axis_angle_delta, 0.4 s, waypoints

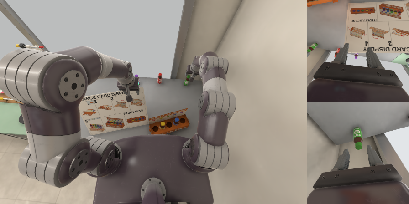R 653 -319 151, 38 -8 -92, 21 98 0, 54. L 393 100 315, 21 -2 -98, 5 100 -1, 54. Base. Camera 9 -3 865, 50 -2 -87, -4 -100 0

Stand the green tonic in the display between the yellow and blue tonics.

right position: 1.6 -0.1 -3.1; rotation: 0.17 -0.36 -0.92 0.5; gripper: 5.1
left position: 0.1 0.0 0.0
base: 0.0 0.0 0.0
